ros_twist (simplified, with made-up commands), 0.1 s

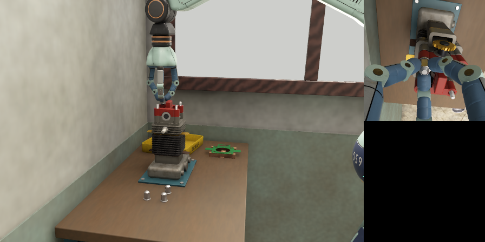R 606 -202 235, -1 -1 -100, -85 53 0, 10, tips 0 -13 147, 12 7 147, -11 6 146. Base. Camera 520 792 411, 2 -97 -25, -100 -3 1

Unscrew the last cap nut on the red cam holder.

twist: {linear: {x: 0.000, y: 0.000, z: 0.000}, angular: {x: 0.00, y: 0.00, z: 0.00}}
gripper: {position: 0.017}
thumb: {thumb_x: 0.000, thumb_y: -0.018, thumb_z: 0.002}
index: {index_x: 0.025, index_y: 0.012, index_z: 0.002}
middle: {middle_x: -0.016, middle_y: 0.011, middle_z: 0.002}
cmd_vel: {linear: {x: 0.000, y: 0.000}, angular: {z: 0.00}}
